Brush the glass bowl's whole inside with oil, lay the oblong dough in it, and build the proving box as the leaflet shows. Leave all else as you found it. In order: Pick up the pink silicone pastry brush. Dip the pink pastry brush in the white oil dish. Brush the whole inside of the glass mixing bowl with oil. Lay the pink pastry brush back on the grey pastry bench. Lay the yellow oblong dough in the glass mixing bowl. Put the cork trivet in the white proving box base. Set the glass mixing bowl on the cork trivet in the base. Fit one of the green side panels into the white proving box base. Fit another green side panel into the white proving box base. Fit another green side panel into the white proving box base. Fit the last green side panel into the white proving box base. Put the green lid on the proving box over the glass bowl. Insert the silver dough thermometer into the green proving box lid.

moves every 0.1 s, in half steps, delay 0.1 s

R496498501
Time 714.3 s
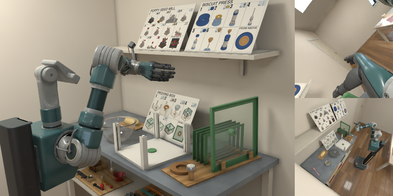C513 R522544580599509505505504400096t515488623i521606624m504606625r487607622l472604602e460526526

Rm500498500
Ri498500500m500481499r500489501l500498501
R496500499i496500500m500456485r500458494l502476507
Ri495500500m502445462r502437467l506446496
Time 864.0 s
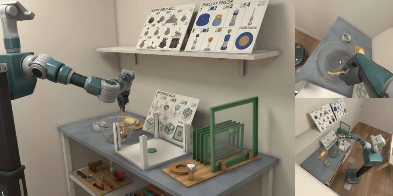C513 R455620701510596473454528584000t516537624i516553625m507545563r490543556l478541551e446572617

R479450537465500481500
R476450542467498483500
R471458549473496484500
R462486558489490494500
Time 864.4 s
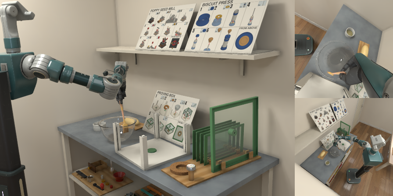C513 R452610709522584451459554574000t515537624i516553625m507545563r490543556l478541551e444572638

R460518557507486503500
R478534526520486513500
R500532490529490518500
R513528468534492521500
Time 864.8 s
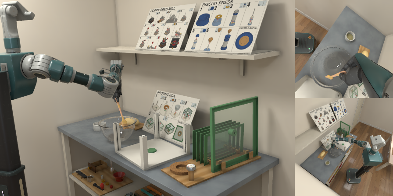C513 R446612720525585453453553571000t515538624i516553625m507545563r490543556l478541551e441574648

R513526466534492523500
R508522473534492523500
R503518479532494524500
R501516480532496524500
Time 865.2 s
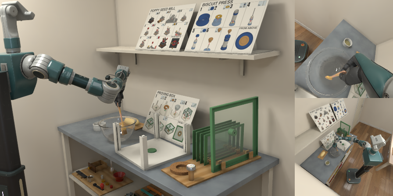C513 R448618715513596476442527577000t515538624i516553625m507545563r490543556l478541551e443577631

R501514480530498522500
R500508486518500513500
R499502494507500505500
hold
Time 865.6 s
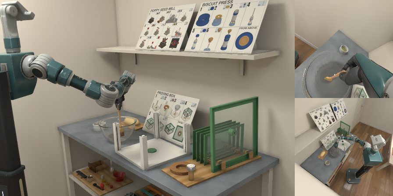C513 R449621712500600495439504579000t515538624i516553625m507545563r490543556l478541551e443579620

hold
R496498499500500500500
hold
hold
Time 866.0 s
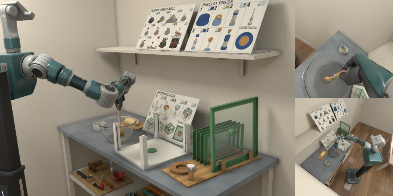C513 R448621712499600496439503579000t515538624i516553625m507545563r490543556l478541551e442579620

R499506490512498510500
R497512482525496518500
R501516478532496524500
R501516480532498524500
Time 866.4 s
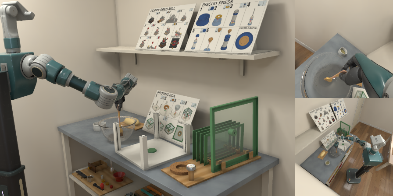C513 R448622711492600504438492578000t515538624i516553625m507545563r490543556l478541551e441581616

R501522482527498520500
R505526481521498517500
R518532473512498510500
R533534465
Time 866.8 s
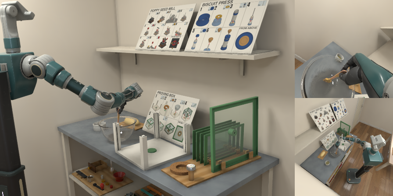C513 R449626708478595523439468573000t515538624i516553625m507545563r490543556l478541551e437587611

R547528452495500497500
R555520447489500492500
R547502461481500485500
R530484481474500478500
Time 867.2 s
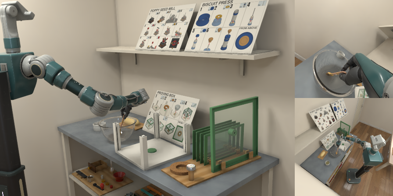C513 R458632699478595522439469573000t515538624i516553625m507545563r490543556l478541551e437586609

R507470503470498474500
R493464519468500475500
R484464529470500474500
R480464531470500474500
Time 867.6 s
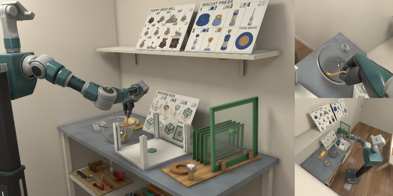C513 R463628698494600502436494576000t515538624i516553625m507545563r490543556l478541551e442579611

R478464532470500474500
R475464534470500474500
R473464534470500474500
R471464537470500474500t501513495
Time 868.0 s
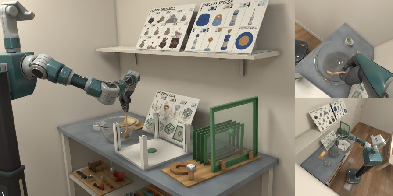C513 R460621704512597481437522575000t515537624i516553625m507545563r490543556l478541551e444575621

R473456536468500473500
R473450536470498474500
R467450539474498476500
R458462545479496481500
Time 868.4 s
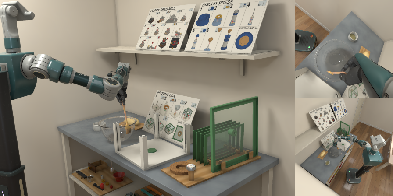C513 R455612711529587460444549566000t515538624i516553625m507545563r490543556l478541551e444573638

R451492548493490495500
R450520542507486507500
R474534514519486517500
R502530488524490525500
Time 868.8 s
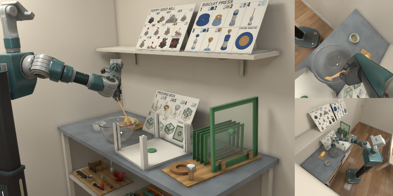C513 R447610720536583457443556560000t515538624i516554625m507545563r490543556l478541551e440573650

R516526473524492525500
R515522476521492521500
R508516485517494516500
R505510491512498510500
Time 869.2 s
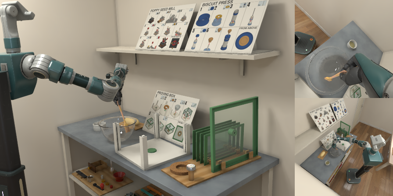C513 R448616718524593473431536563000t515538624i516554625m507545563r490543556l478541551e441577640

hold
R499500496502500502500
hold
hold
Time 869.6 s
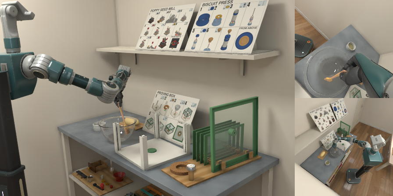C513 R449618717520596478429529564000t515538624i516554625m507545563r490543556l478541551e442578637

R496498499
hold
hold
Rt502511496
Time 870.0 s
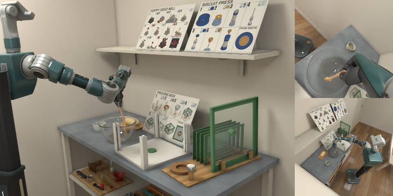C513 R449618717520596478429529564000t515538624i516554625m507545563r490543556l478541551e442578637

R498498498
R501500494503498504500
R504502489507498509500
R513506482513498516500
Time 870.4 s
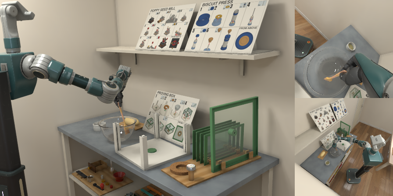C513 R449618717519596479428528563000t515538624i516554625m507545563r490543556l478541551e442578636

R518510475517496522500
R526512470522496525500
R527514468525496529500
R527514466527496530500
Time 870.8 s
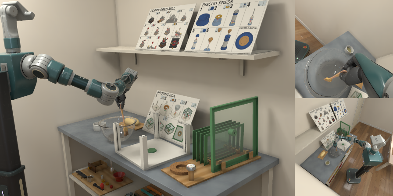C513 R453620713505599491424510564000t515538624i516554625m507545563r490543556l478541551e442579630

R527516468525496529500
R524522474517496518500
R522526485505496505500
R523516490492498489500
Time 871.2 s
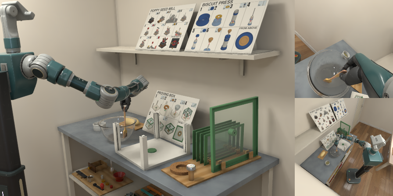C513 R459624707487599507422485561000t515538624i516554625m507545563r490543556l478541551e441582624

R523502492480500477500
R514488498475500469500
R499476508475500467500
R483468521475500467500
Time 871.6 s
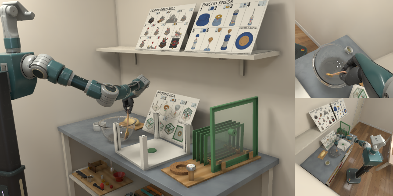C513 R464626705499600496421501561000t515538624i516554625m507545563r490543556l478541551e443579627

R474464528475500467500
R466464531475500467500
R465464534475500467500
R466456531475500467500
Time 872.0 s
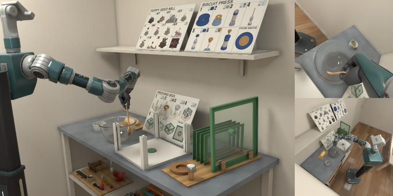C513 R461619710521595478425530558000t515538624i516554625m507545563r490543556l478541551e443576634

R466446531475500467500
R455452535480496473500
R443470539485494480500
R443498535495490497500
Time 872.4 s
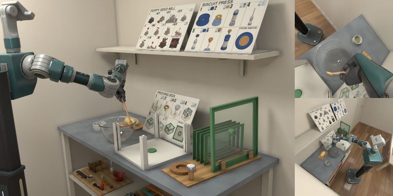C513 R455609717541584464433555551000t515538624i516553625m507545563r490543556l478541551e442572647

R451522524508486511500
R478534503516486524500
R506532483521490529500
R520528475521492533500
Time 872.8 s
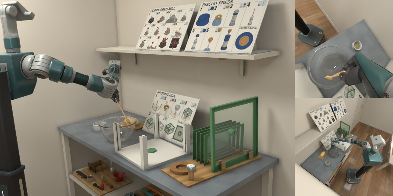C513 R445612723540586469427550546000t515538624i516554625m507545563r490543556l478541551e439575651

R520526473521492535500e511508452
R513522476521494535500
R509518476521496535500
R504516475520496535500
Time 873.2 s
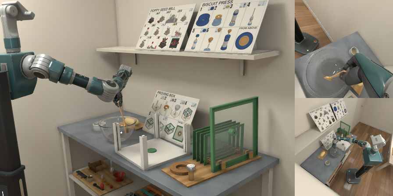C513 R449618718519597485415524547000t515538624i516554625m507545563r490543556l478541551e441577640

R504514475520496535500
R504514475519496534500
R506516475519496534500
R504516475519496534500
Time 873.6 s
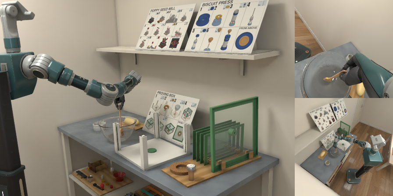C513 R450622714494600499411495546000t515538624i516554625m507545563r490543556l478541551e441581634

R505516477517496534500
R511524480512496526500
R522536485509498517500
R540538486
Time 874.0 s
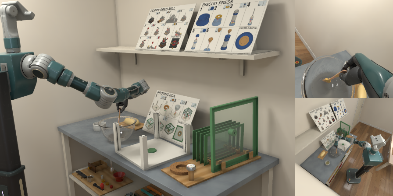C513 R451626710471595511414470542000t515538624i516554625m507545563r490543556l478541551e439584633

R558530483500500498500
R568518484494498489500
R569502488489500479500
R544486499485500470500
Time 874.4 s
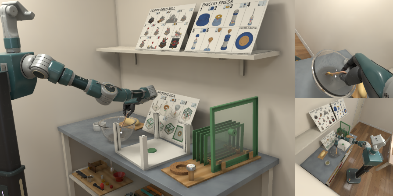C513 R463632707470595512415468541000t515538624i516554625m507545563r490543556l478541551e439580643

R514472510482500464500
R487464518482500462500
R473462522482500462500
R466464527482500462500
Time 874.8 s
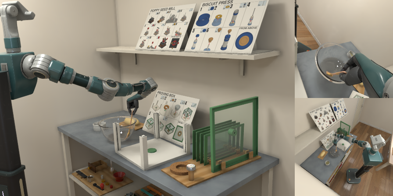C513 R469628708492600500410493543000t515538624i516554625m507545563r490543556l478541551e441576642

R466464527482500462500e508486501
R464464528482502464500
R461462526482502464500
R459462526482500464500
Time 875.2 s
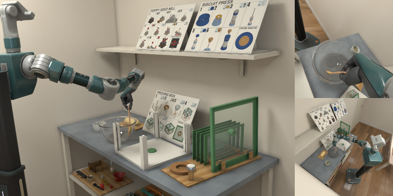C513 R464621714519597487412522542000t515538624i516553625m507545563r490543556l478541551e443574640

R459460526482500464500
R459450526482500464500
R459440526482500464500
R447454526486500474500
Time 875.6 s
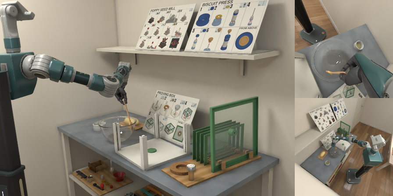C513 R457613719542587475422549538000t515538624i516553625m507545563r490543556l478541551e442571647

R433478526492500485500e486490541
R436496520e492490527
R454500515e494492517
R475502506500500500500
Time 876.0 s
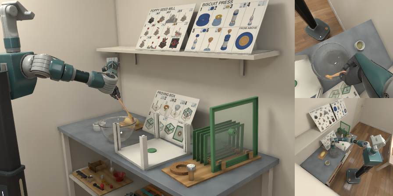C513 R446606724553579469429562534000t515538624i516554625m507545563r490543556l478541551e440569655

hold
hold
hold
hold
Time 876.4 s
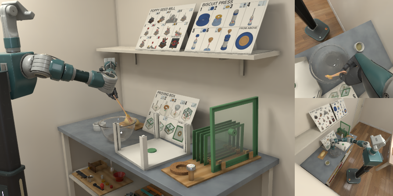C513 R443607725553579469429562534000t515538624i516554625m507545563r490543556l478541551e439569656

hold
hold
hold
hold
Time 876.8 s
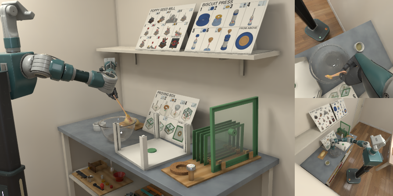C513 R443607725553579469429561534000t515538624i516554625m507545563r490543556l478541551e439569656

hold
hold
hold
hold
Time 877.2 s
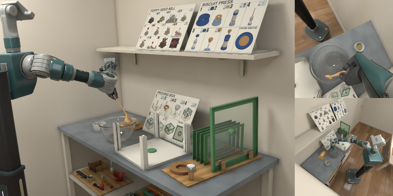C513 R443607725553579469429561534000t515538624i516554625m507545563r490543556l478541551e439569656

hold
hold
hold
hold
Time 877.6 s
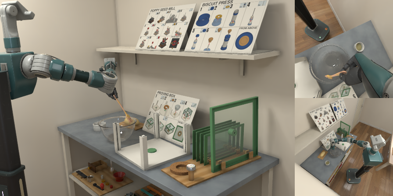C513 R443607725553579469429561534000t515538624i516554625m507545563r490543556l478541551e439569656

R496482499e507484503
R496466501e511470504
R491454509503492495500e508466511
R485458520505484493500e497478521
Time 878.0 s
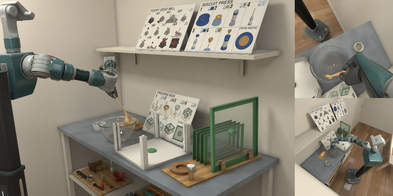C513 R443604726553579469429561534000t515538624i516554625m507545563r490543556l478541551e440566657

R475478536509476491500e489492524
R469504547512470488500
R467516551512466486500
R467518549512464486500
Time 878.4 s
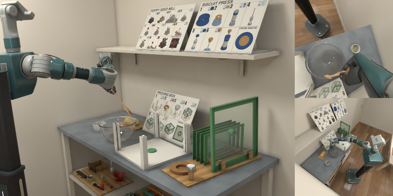C513 R440599733562577483428564526000t515538624i516554625m507545563r490543556l478541551e439563661

R467518547512462486500
R465518548510462486500
R460518546508462487500
R459518547506464487500
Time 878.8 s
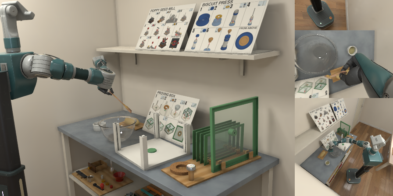C513 R434603745571571506429570512000t515538624i516554625m507545563r490543556l478541551e436565666

R456518545504462487500
R458516543504462487500
R461514536502466488500
R466512531502472490500
